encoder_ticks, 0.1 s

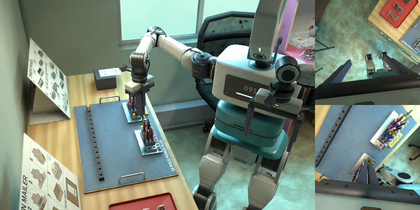R joints 80 113 -70 133 -78 93 -54, 240 -430 131, 2 5 -100, -97 24 0, 4. L joints 135 35 -98 106 -50 97 -109, 349 130 314, 0 0 -100, 0 -100 0, 128. Torso joints 311. Base. Camera 1253 233 1035, -71 -40 -58, -51 86 2
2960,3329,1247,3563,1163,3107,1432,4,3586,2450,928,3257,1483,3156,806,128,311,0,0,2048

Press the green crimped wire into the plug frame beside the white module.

2957,3339,1241,3580,1165,3098,1438,0,3587,2451,928,3258,1483,3156,807,128,311,0,0,2048
